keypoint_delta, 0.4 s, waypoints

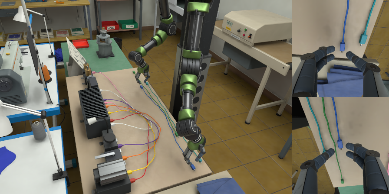R 6 903 1487, -5 100 8, -94 -2 -33, 27, tips 0 -23 146, 12 21 147, -12 21 147. L 276 906 740, 1 100 -9, 94 2 33, 27, tips 0 23 146, 12 -22 147, -12 -22 147. Base. Camera 1768, 2 58 82, 100 -4 0

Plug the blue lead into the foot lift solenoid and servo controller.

R501500503504501501495500498t500500500i500500500m500500500 L501498504495500497504500500t500500500i500500500m500500500 B499499500
